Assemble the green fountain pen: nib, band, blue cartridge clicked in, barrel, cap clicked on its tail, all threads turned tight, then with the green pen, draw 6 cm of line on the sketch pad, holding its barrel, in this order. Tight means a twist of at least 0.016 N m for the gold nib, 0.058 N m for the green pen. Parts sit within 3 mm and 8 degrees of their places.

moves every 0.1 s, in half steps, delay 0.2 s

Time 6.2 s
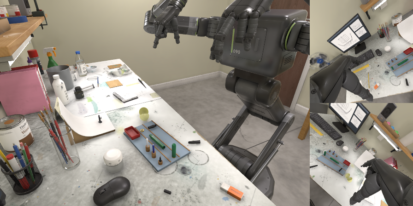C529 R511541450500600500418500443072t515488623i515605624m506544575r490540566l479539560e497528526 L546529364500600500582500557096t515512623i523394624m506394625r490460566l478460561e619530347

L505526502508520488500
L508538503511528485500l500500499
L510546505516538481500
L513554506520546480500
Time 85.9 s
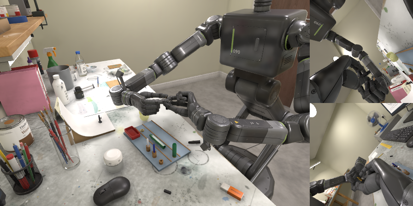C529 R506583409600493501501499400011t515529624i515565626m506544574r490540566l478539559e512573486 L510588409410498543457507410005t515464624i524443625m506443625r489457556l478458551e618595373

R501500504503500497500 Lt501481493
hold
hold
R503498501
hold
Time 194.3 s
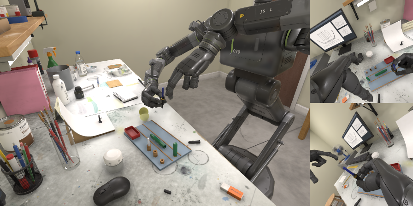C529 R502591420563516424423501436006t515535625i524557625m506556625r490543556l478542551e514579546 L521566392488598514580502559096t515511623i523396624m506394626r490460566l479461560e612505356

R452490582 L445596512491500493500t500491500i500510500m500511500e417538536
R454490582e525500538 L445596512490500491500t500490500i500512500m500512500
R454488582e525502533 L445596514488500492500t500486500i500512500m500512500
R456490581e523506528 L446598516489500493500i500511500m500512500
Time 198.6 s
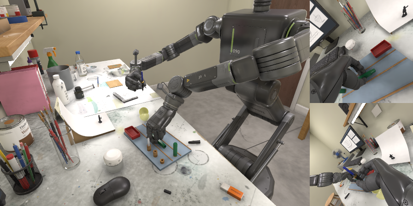C529 R482588454563515424423501436006t516535625i524557625m506556625r490543556l478542551e524578562 L498621397500600500581500559011t515467625i523442626m506441625r490460563l479461557e579538373

Lr500500497l500500498
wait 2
L504492499r500499498l500499499
L507484502
L519482512e503482497
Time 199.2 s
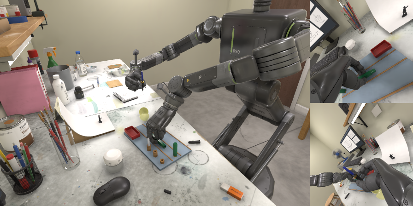C529 R482588454563515424423501436006t516535625i524557625m506556625r490543556l478542551e524578563 L498621397500600500581500559011t515467625i523442626m506441625r490460559l479460553e579538373

L534488523r499499499l500499499
L548496531e510500488
L548500531e515518484
L534506521e512522487
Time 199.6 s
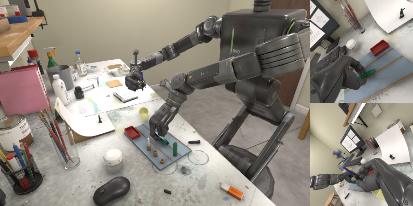C529 R482588454563515424423501436006t516535625i524557625m506556625r490543556l478542551e524578563 L502619400500600500581500559010t515467625i523442626m506441625r490459558l478459552e580536372

L516510509
hold
L503502501t501494499i500503499
Lt500498500i500501500m500501500
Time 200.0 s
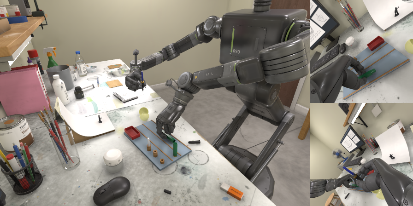C529 R482588454563515424423501436006t516535625i524557625m506556625r490543556l478542551e524578563 L507620404500600500581500559010t515467625i523442626m506441625r490458557l478458552e582539370

Lt500501500i500499500m500499500
Li500498500m500498500
Lt500502500i500498500m500498500
Lt500502500i500497500m500497500
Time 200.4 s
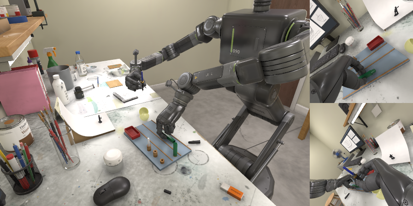C529 R482588454563515424423501436006t516535625i524557625m506556625r490543556l478542551e524578563 L507620404500600500581500559013t515468625i524441626m506440626r490458557l478458552e582539370

Lt500504500i500494500m500496500r500500501l500501501
L502498499t500502500i500496500r500502503l500502504
Lr500501506l500501503
Ll500500503
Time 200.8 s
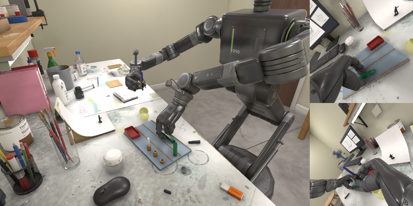C529 R482588454563515424423501436006t516535625i524557625m506556625r490543556l478542551e524578563 L507620404500600500581500559019t514471625i524436626m506436626r490458558l478459552e582539370

Lr500500504l500500503
Ll501500502
Lr500500502l501500502
Lr500500502
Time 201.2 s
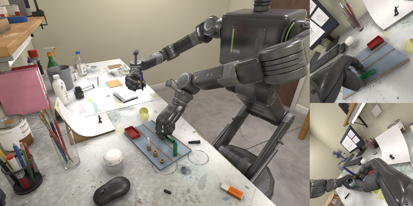C529 R482588454563515424423501436006t516535625i524557625m506556625r490543556l478542551e524578563 L507621404500600500581500559021t514471625i524435626m506435626r490460564l478460557e582539370

Ll500500501
Ll500501501
L502500499
L504502500500504500500
L504504500500506500500l501500501
L504506500500508500500
L504504500500506500500
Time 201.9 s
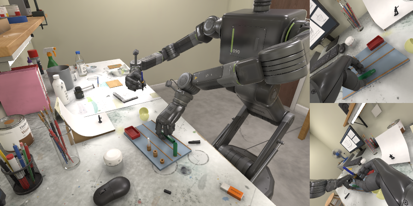C529 R482588454563515424423501436006t516535625i524557625m506556625r490543556l478542551e524578563 L507621404500600500581500559021t514471625i524435626m506435626r490460566l478461559e582539370

Lt501501500
hold
Li500500499
hold
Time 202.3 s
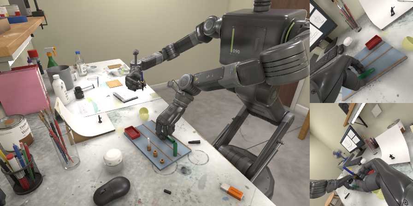C529 R482588454563515424423501436006t516535625i524557625m506556625r490543556l478542551e524578563 L508622404500600500583500555019t515469624i524435625m506435626r490460566l479461560e582540369

Lt500503500
hold
Lt500499500i500501501m500504500
Lt500497501i500503501m500505500
Lt500497500i500504500m500506500
Ri498493498m499490495 Lt500495500i500507500m500506500
L502502499t500500499i500507499m500501499
Lt500496499i500502499m500502499
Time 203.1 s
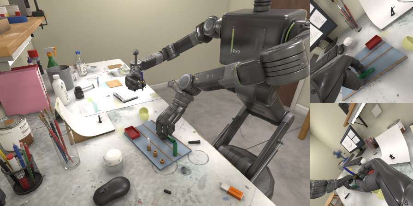C529 R482588454563515424423501436006t516535625i524557625m506556625r490543556l478542551e524578563 L508621404500600500583500555015t515468625i524437626m507439626r490460566l479461560e582540369

Lt500494498m500503498r500500498l500500498
Lr500500497
Ll500500497
Lr500500497
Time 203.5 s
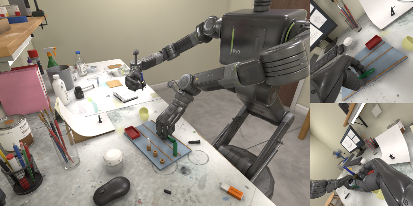C529 R482588454563515424423501436006t516536625i523558625m506556625r490543556l478542551e524578563 L508622404500600500583500555014t515469625i524439625m507440626r490460566l479460559e582540369

Ll500500498
hold
Lt501494499r500499498
hold
Lt501491498i499503499m499504499l501499499
Lt501490497i499504499r500499498l501499498
Lm499505498r500499497
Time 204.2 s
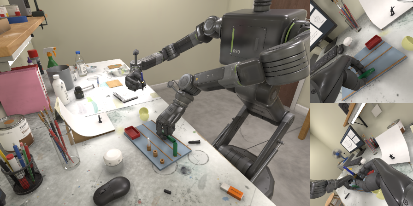C529 R482588454563515424423501436006t516536625i523558625m506556625r490543556l478542551e524578562 L508622404501600500583500555014t515468624i524439625m507440625r490459561l478460556e582540369

Ll500499498
Lr500499497l500500498
Rt500517494m500491496
Lt502490498l500499498
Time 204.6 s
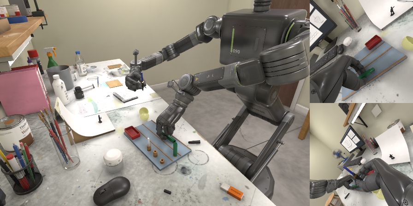C529 R482588454563515424423501436006t516536625i523558625m506556625r490543556l478542551e524578562 L508622404501600500583500555013t515468624i524440625m506440625r490458558l479459553e582540369

L502498499
L502492499
L502484499
L501476497
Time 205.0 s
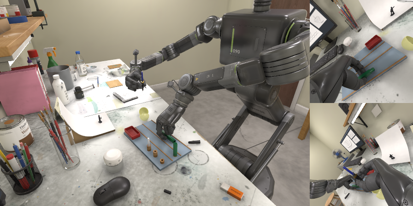C529 R482588454563515424423501436006t515536625i523557625m507556625r490543556l478542551e524578562 L508622404501600500583499555013t515468625i524440625m506440625r490458556l478458551e582540369

L502470499
L502448499e503466497
L502422499e508450493
L504404499501500502500e514440491
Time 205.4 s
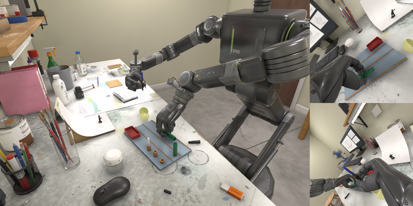C529 R482588454563515424423501436006t515536625i523557625m508556625r490543556l478542551e524578563 L508618404501600500583500555013t516468625i524439625m506440625r490458556l478458551e583538369

L507404495505502502500e520446486
L511414489521504511500t500490497m500504499r500499499
L515430484541506519500
L520438480553508527500
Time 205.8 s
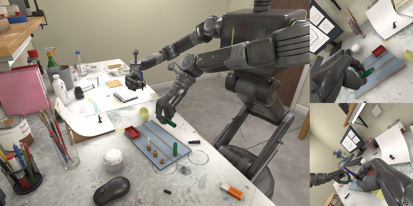C529 R482587455563515424423500436006t515536625i523557625m508556625r490543556l478542551e524578563 L508601404499600502584500555013t516468625i524439625m506440625r490458556l478458551e586528367

R504496494 L521442477557510527500
R514498480501500502500 L522444479557510527500e602524442
R526502460 L520444480557510527500
R539504440501500504500 L521444481556510530500
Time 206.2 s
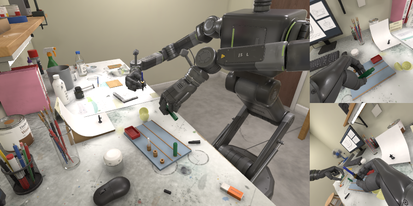C529 R482588454563515424423501436006t515536625i523557625m508556625r490543556l478542551e524578562 L511589401484592535587497549013t515467625i524439625m506440626r490457556l478458551e602529354

R545504427 L522446479556510528500
R548502424503500503500 L522448479557510527500
R549504421503500503500 L518446480558510529500
R550504423 L516448481558510529500
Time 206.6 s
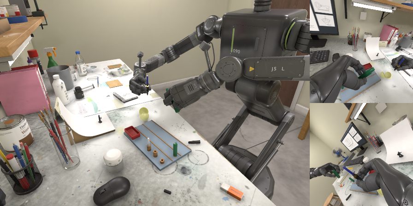C529 R489589443563517424423500436006t515536625i523557625m508556625r490543556l478542551e523580559 L514578399472570566591496542013t515467625i524439625m506440626r490457556l478458551e620535347

R550504423501500504500 L517448483556510530500
R548504424501500504500e476500458 L518450485556510528500
R548502424501500504500e470494456 L518450487557510527500
R548504424501500504500e469490452 L516452492558510529500
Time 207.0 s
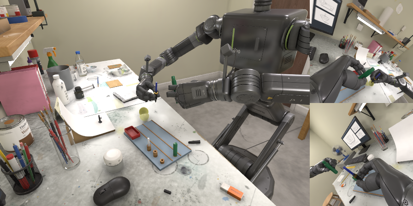C529 R498590428563519425423499436006t515536625i523557625m508556625r490543556l478542551e520582552 L516567396467535588593500536013t515467625i524439625m506440626r490457556l478458551e631549346

R546504425501500504500e467486446 L515458494556510528500e499628554
R546504425501500504500e461476442 L509472501543508522500e490604553
R544504430501500504500 L503488507529506515500e485574544
R532502454 L495502515e483544530
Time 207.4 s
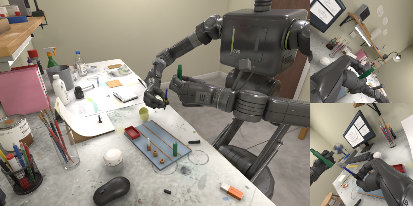C529 R507591413563521425423498436006t515536625i523557625m508556625r490543556l478542551e514581542 L519557394469496595595505531013t515467625i524439625m506440626r490457556l478458551e634572352

L491512521e485530523
L490518523
L491518522
L495512515
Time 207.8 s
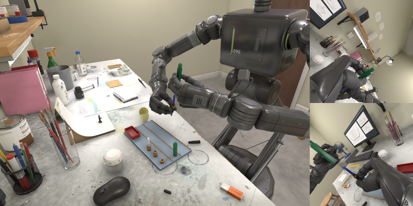C529 R512592405562522425423498436006t515536625i523557625m508556625r490543556l478542551e508576534 L518558396471486595595507530013t515467625i524439625m506440626r490457556l478458551e632583359

hold
hold
hold
hold
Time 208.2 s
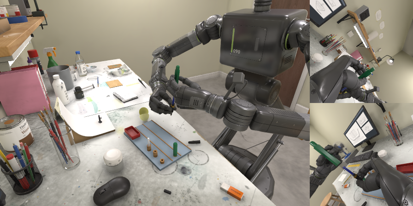C529 R512592405562522425423498436006t515536625i523557625m508556625r490543556l478542551e508576534 L517560398471486595595507530013t515467625i524439625m506440626r490457556l478458551e630585360

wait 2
Rt501517494i499494498m498490495
hold
R501498502 L501498502
Lt499491497m500505498
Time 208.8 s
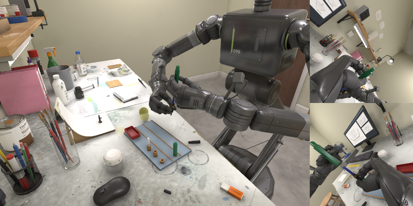C529 R512592405562522425423498436006t516536625i523558625m507556625r490543556l478542551e508576534 L517560398471486595595507530013t515467625i524439625m506440626r490457556l478458551e630585360

hold
hold
L500504500503500501500
L499510498503500503500
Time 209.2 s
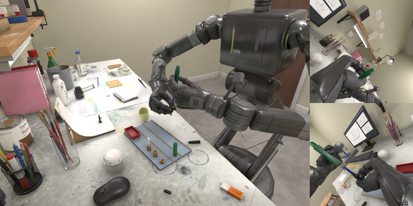C529 R512592406562522425423498436006t516536625i523558625m506556625r490543556l478542551e509576534 L517560398471486595595507530013t514468624i524440625m506440626r490457556l478458551e630585360

L497514497504500505500
L497512497503500503500
hold
hold
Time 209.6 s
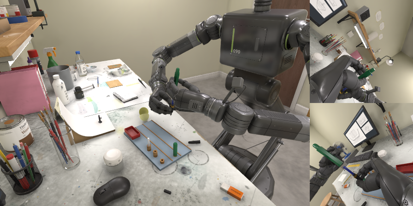C529 R512592406562522425423498436006t516536625i523558625m506556625r490543556l478542551e509576534 L516562398471484594595508530013t514468624i524440625m507440626r490457556l478458551e630587362

L503498501501500502500
Lt501490497
hold
hold
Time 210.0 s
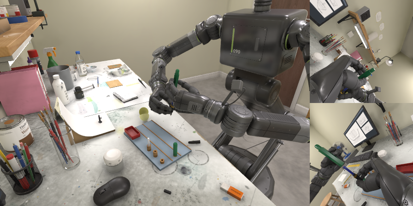C529 R512592406562522425423498436006t516536625i523558625m506556625r490543556l478542551e509576534 L516563398471483594595508530013t514468624i524440625m507440626r490457556l478458551e629588363

hold
L502502499504500499500
L502506499508502499500
L502508499e496520517
L501506502e496518517
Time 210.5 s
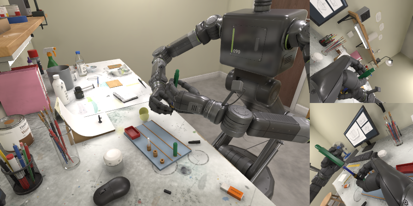C529 R512592406562522425423498436006t516536625i523558625m506556625r490543556l478542551e509576534 L516563397471482594595508530013t515467624i524440625m507440626r490457556l478458551e629589364

L501506502e498512511
L501504502e498506507
L501504502
L501504502
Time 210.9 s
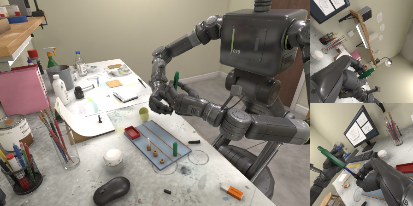C529 R512592406562522425423498436006t516536625i523558625m506556625r490543556l478542551e508576534 L516564397472479594595507530013t515467624i524440625m507440626r490457556l478458551e629592366

hold
Rt500516494 L503500501
hold
hold
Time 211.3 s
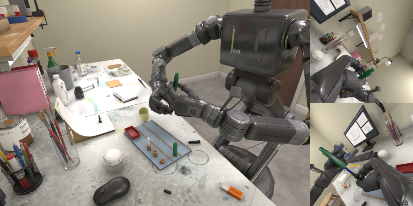C529 R512592406562522425423498436006t516536625i523558625m506556625r490543556l478542551e508576534 L516566397472479594595507530013t515467624i524440625m507440626r490457556l478458551e628592367

L501506504
L501516504t502491497
L500524506
L500524504
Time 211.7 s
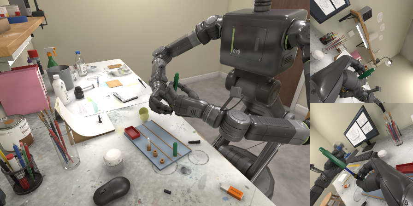C529 R512592406562522425423498436006t515536624i523558625m506556625r490543556l478542551e508576534 L516566398472479594595507530013t515467624i524440625m507440626r490457556l478458551e628592367

L500520504
L500518504
L500514504
L501510504
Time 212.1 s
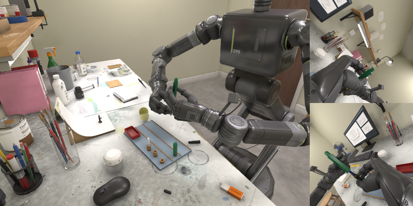C529 R512592406562522425423498436006t515536624i523558625m506556625r490543556l478542551e508576534 L515571398472479594595507530013t516468624i524440625m507440626r490457556l478458551e628595370

L501504502
hold
hold
hold
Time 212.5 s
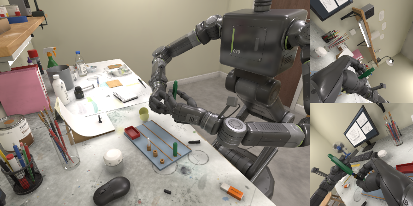C529 R512592406562522425423498436006t515536624i523558625m506556625r490543556l478542551e508576534 L515573399472479594595507530013t516468624i524440625m507440626r490457556l478458551e628596371

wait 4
L503498501501498502500
L503500501
L501502502501500502500
L501504502
L501504502
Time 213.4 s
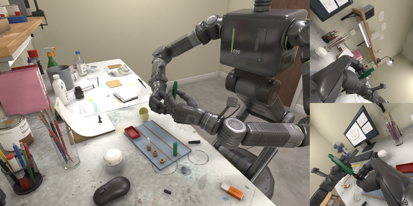C529 R512592406562522425423498436006t515536624i523558625m506556625r490543556l478542551e508576534 L515573399471479594595507531013t516468624i524440625m507440626r490457556l478458551e628596372

L503504501t500490498
L503502501
L501502502
L501502502
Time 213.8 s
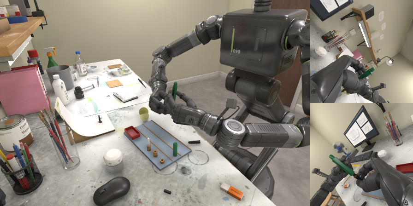C529 R512592406562522425423498436006t515536624i523558625m506556625r490543556l478542551e508576534 L515574399472479594595508530013t516468624i524440625m507440626r490457556l478458551e628597372

L501504502
hold
hold
L503498501
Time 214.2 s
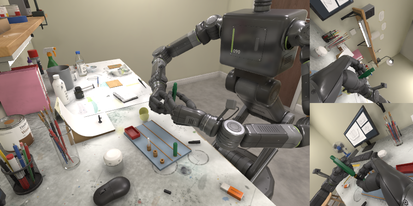C529 R512592406562522425423498436006t515536624i523558625m506556625r490543556l478542551e508576534 L515575399472479594595508530013t515468625i524440625m507440626r490457556l478458551e628597373

Rt499516495
hold
hold
Lt500493498i499502499m500504498
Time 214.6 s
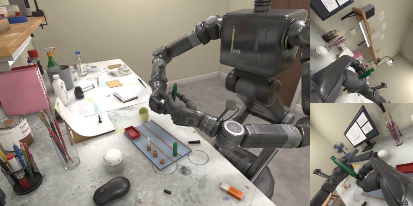C529 R512592406562522425423498436006t515536624i523558625m506556625r490543556l478542551e508576534 L515576399472479594595508530013t515468625i524440625m507440626r490457556l478458551e628597373

Lt500498500i500501500m500501500
Lt500501500i500499500m500499500
Lt500501500i500499500m500498500
Lt500501500i500498500m500498500
